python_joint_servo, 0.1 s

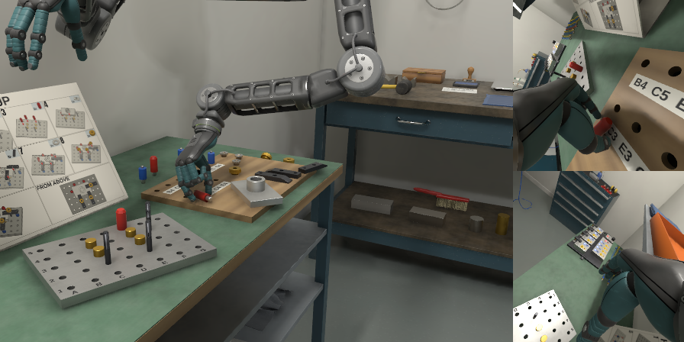R joints 47 7 -38 89 12 -93 37, 634 -48 370, 0 0 -100, 100 0 0, 96, tips 15 -12 123, 21 106 124, 4 106 125, -13 107 122. L joints 17 22 -86 101 -23 -82 64, 299 22 32, 11 33 -94, -94 33 1, 19, tips 15 -23 124, 15 -71 125, 7 -43 72, -10 -40 66. Torso joints 553. Base. Camera 1303 565 471, -88 -35 -32, -38 93 1
right.servo_j([0.826, 0.126, -0.657, 1.553, 0.209, -1.621, 0.647])
right.gripper.move(0.096)
right.move_thumb(0.015, -0.012, 0.123)
right.move_index(0.021, 0.106, 0.124)
right.move_middle(0.004, 0.106, 0.125)
right.move_ring(-0.013, 0.107, 0.122)
left.servo_j([0.299, 0.390, -1.509, 1.763, -0.401, -1.431, 1.110])
left.gripper.move(0.019)
left.move_thumb(0.015, -0.023, 0.124)
left.move_index(0.015, -0.071, 0.125)
left.move_middle(0.007, -0.043, 0.072)
left.move_ring(-0.010, -0.040, 0.066)
torso.move(0.553)
base.move(0.000, 0.000, 0.000)

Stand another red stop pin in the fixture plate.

left.servo_j([0.314, 0.299, -1.562, 1.673, -0.461, -1.568, 1.060])
left.move_thumb(0.015, -0.022, 0.124)
left.move_index(0.014, -0.071, 0.126)
left.move_middle(0.007, -0.043, 0.074)
